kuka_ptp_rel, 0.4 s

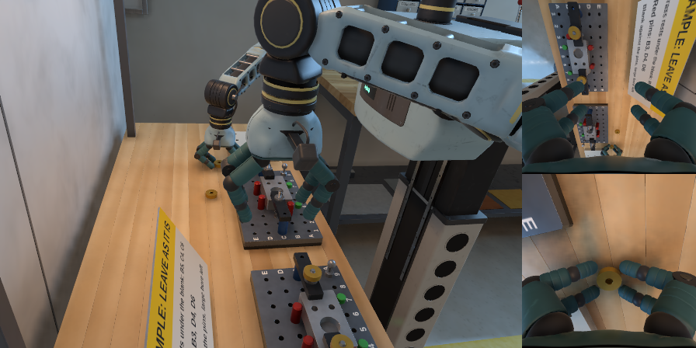R joints 68 61 -93 109 -108 73 -118, 418 -256 -6, 0 -1 -100, 98 -19 0, 23, tips 19 -20 109, 19 20 110, -19 20 109, -19 -20 109. L joints 122 73 -108 117 -76 97 44, 403 300 251, 0 0 -100, 100 -1 0, 64, tips 19 40 124, 19 -39 124, -19 -40 124, -19 40 124. Torso joints 738. Base. Camera 513 667 516, -20 -84 -50, -98 18 9

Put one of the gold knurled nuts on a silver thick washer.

R: PTP_REL {A1 -0.01, A2 -0.14, A3 0.01, A4 -0.15, A5 0.01, A6 0.00, A7 -0.01}
R: GRIP(13.5)
R: SET_thumb({thumb_x 0.0, thumb_y 5.4, thumb_z 0.1})
R: SET_index({index_x 0.0, index_y -5.1, index_z -1.0})
R: SET_middle({middle_x 0.0, middle_y -4.8, middle_z -0.1})
R: SET_ring({ring_x 0.0, ring_y 4.6, ring_z 0.0})
L: GRIP(63.7)
